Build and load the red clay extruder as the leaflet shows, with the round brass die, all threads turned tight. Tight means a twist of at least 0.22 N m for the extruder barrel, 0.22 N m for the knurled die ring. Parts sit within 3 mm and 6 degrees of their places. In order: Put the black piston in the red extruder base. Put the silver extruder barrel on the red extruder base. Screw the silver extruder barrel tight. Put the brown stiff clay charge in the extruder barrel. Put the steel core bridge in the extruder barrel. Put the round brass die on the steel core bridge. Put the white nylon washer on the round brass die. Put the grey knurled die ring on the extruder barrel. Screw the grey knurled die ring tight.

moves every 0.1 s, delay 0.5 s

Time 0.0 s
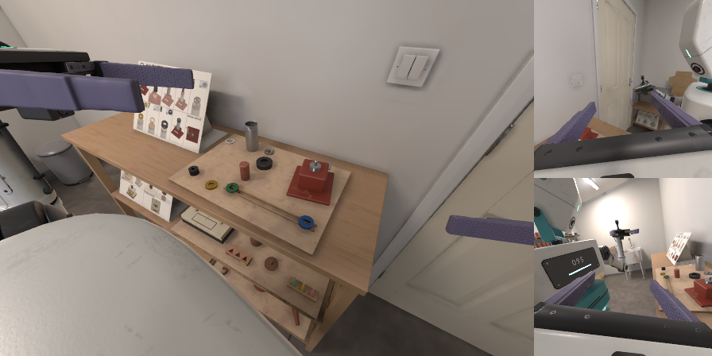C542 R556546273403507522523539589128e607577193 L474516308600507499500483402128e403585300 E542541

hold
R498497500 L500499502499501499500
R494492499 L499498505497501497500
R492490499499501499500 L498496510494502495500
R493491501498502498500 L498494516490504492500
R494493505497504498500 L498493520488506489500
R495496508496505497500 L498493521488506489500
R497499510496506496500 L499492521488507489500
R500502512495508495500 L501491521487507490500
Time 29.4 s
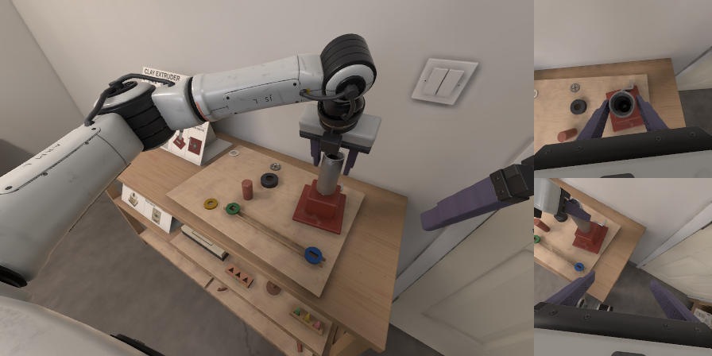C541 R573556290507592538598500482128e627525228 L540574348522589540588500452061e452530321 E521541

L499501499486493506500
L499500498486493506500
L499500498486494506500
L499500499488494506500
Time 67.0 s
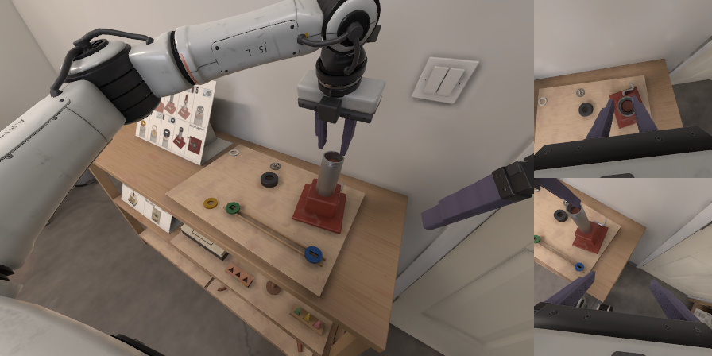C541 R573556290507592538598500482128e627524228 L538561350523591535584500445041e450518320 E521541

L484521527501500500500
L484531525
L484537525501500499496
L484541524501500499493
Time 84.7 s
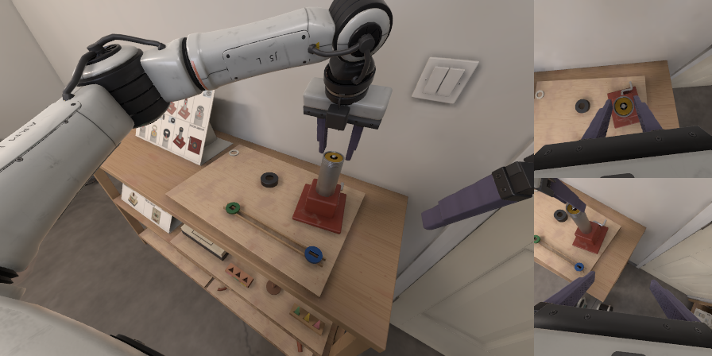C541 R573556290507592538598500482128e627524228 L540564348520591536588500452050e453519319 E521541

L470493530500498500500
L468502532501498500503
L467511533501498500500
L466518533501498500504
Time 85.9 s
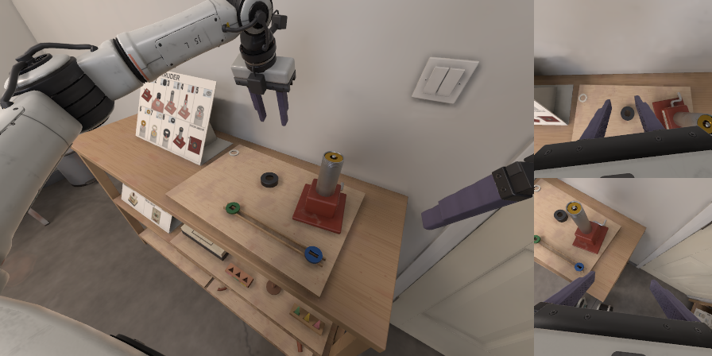C541 R573556290507592538598500482128e627524228 L503561384518590540591500459054e431522320 E521541

L470525529501498500500
L473528526501498500500
L479532522502498500500
L482534519
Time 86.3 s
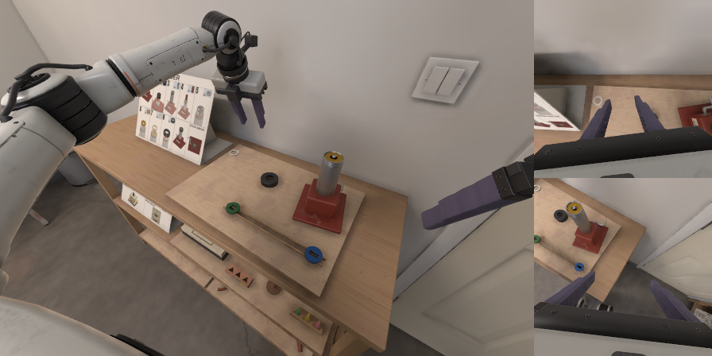C541 R573556290507592538598500482128e627524228 L489569398517590540592500460054e425527320 E521541

L484535515501499500500
L488533512501498500500
L492525508
L495516505
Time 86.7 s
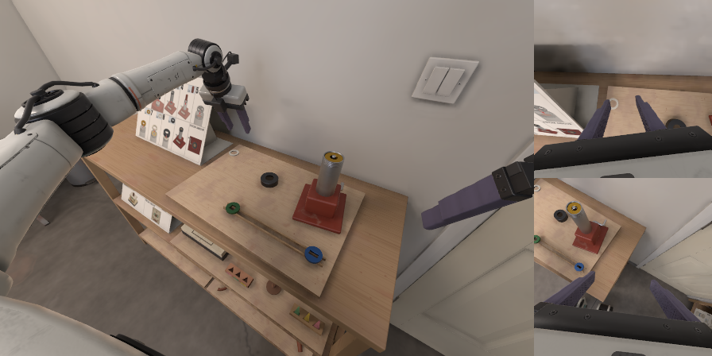C541 R573556290507592538598500482128e627524228 L475583412517589542593500463058e425533320 E521541

L498507503
hold
hold
hold
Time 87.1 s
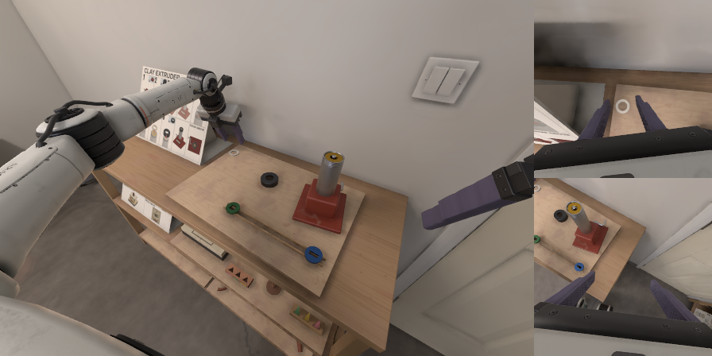C541 R573556290507592538598500482128e627524228 L469596418516589543594500465058e426539321 E521541

L500503500
L500508500
L500514500
L500517500
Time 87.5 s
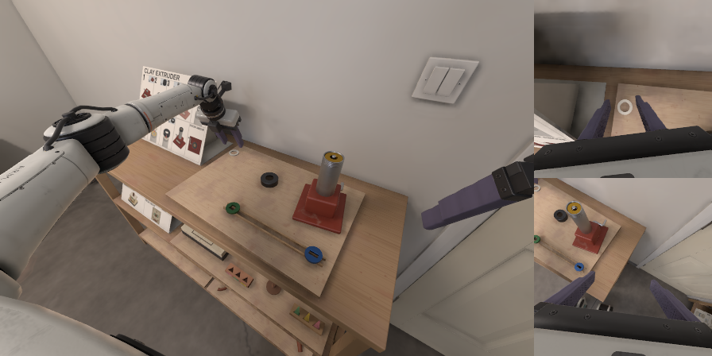C541 R573556290507592538598500482128e627524228 L468601419516589543594500465058e427541321 E521541

L500514499
L500509499
L500504500
hold
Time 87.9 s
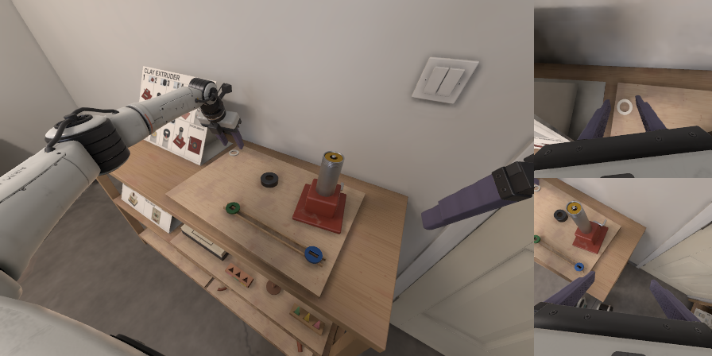C541 R573556290507592538598500482128e627524228 L468603419516589543594500466058e427542321 E521541

hold
hold
L500500500500500500460
L500500500500500500460
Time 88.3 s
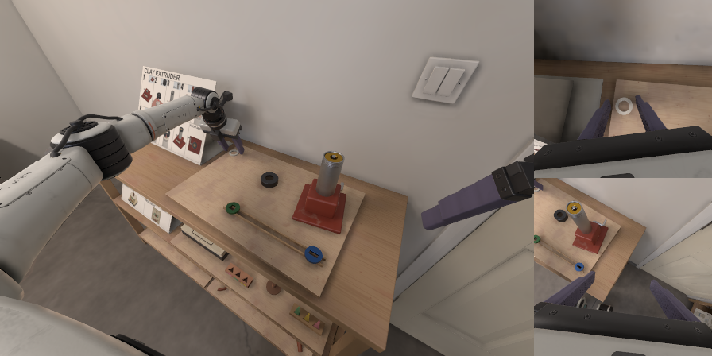C541 R573556290507592538598500482128e627524228 L467608419516589543594500466058e428545320 E521541

L500500500500500500460
hold
L500500500500500500461
hold
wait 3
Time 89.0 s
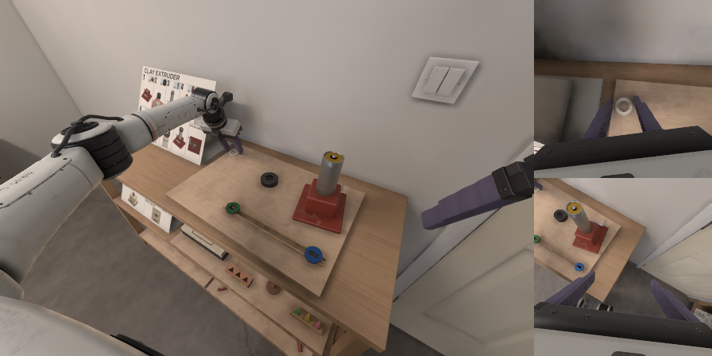C541 R573556290507592538598500482128e627524228 L468609419516589543594500465039e428545320 E521541

hold
L501489499
L504478496
L513471486500501500500
L523470476e485483498
L531471470499502500500
L534474466
L534475466499502500500
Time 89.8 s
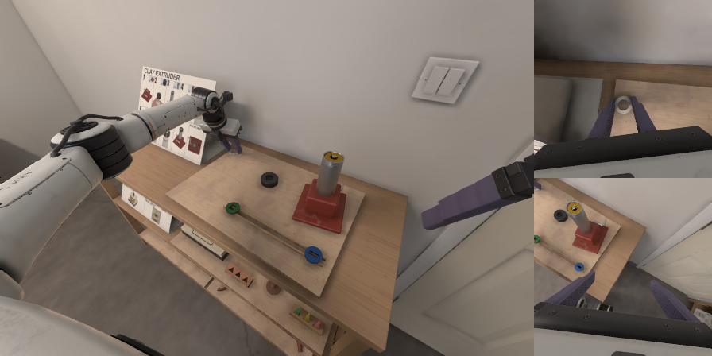C541 R573556290507592538598500482128e627524228 L468608419516589543594500465038e427544320 E521541

L535475466499503500500
L535474465
L535474465500502499500
L535475466500502500500
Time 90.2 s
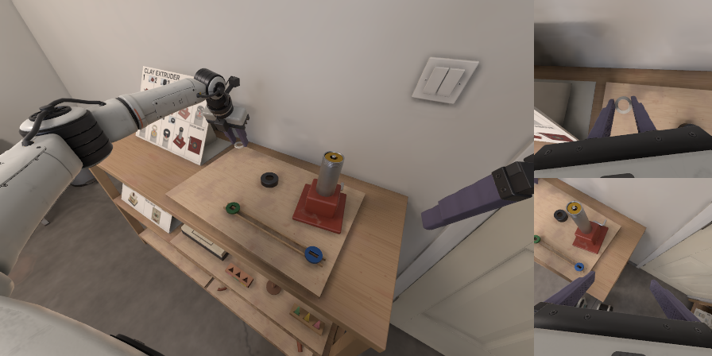C541 R573556290507592538598500482128e627524228 L475595411516588544593501465038e422538320 E521541

L535475466499502500500
L535474466499503500500
L535474466
L535474466499502500500
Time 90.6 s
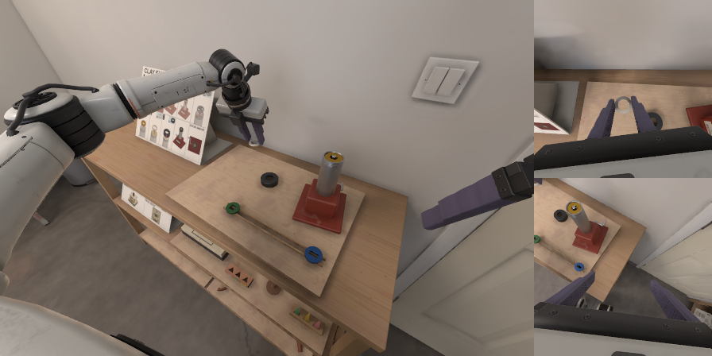C541 R573556290507592538598500482128e627524228 L492582394517589543592501461038e422533319 E521541

L534475466499502500500
L533477467500502500500e524482498
L533480468500502500500
L531487470500502500500
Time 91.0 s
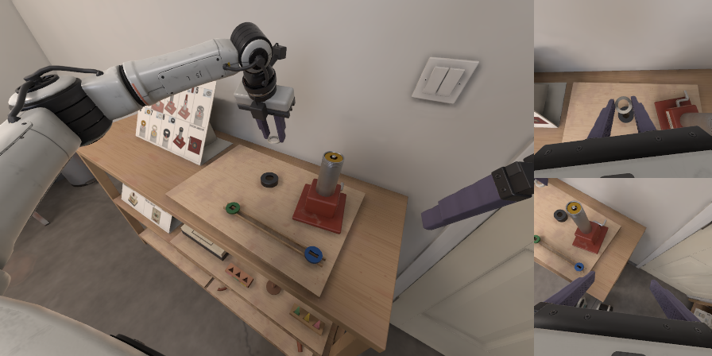C541 R573556290507592538598500482128e627524228 L508571379519589542591500458038e428527320 E521541

L528494473500502499500
L523503477
L520509480500502500500
L514510486
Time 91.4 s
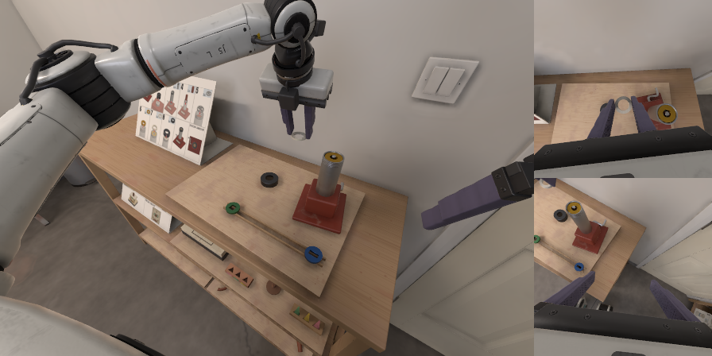C541 R573556290507592538598500482128e627524228 L523560364520589541590500456038e439520320 E521541

L508507492
L504504497
L501501499
hold
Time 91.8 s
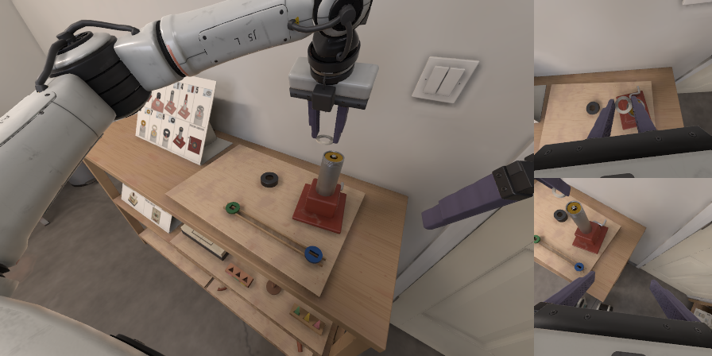C541 R573556290507592538598500482128e627524228 L535556352521589541588500453038e448516319 E521541

hold
L500505500
L500509500
L500510500
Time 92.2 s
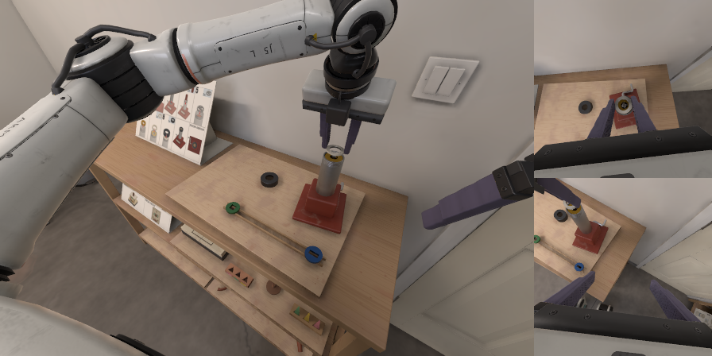C541 R573556290507592538598500482128e627524228 L540560347522589541588501452038e452517319 E521541

L500507500
L500504500
hold
hold
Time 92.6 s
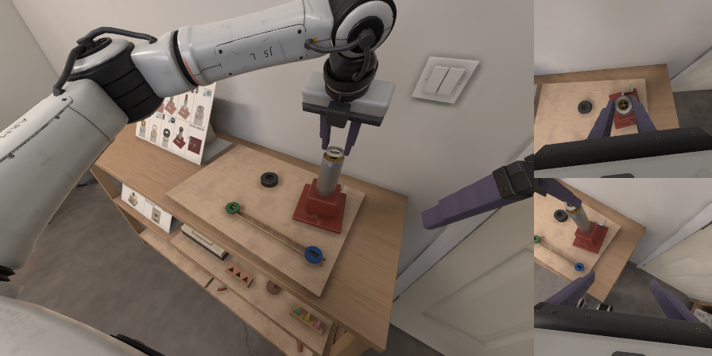C541 R573556290507592538598500482128e627524228 L540561347522589541588501452038e452517319 E521541

L500500501500500500512
hold
L500500500
hold
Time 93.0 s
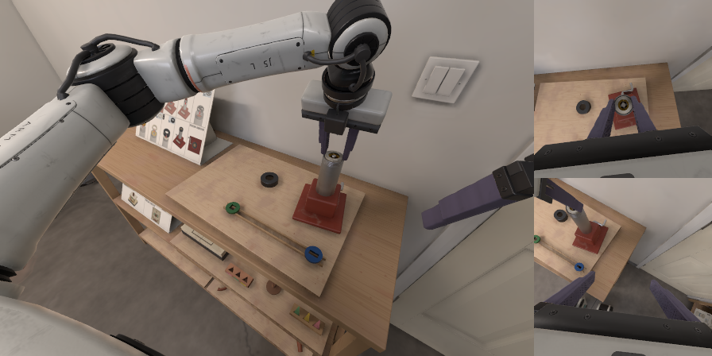C541 R573556290507592538598500482128e627524228 L540564347522589541588500452038e451519320 E521541

hold
hold
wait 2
L498495502498498499500
L495489504496495499503
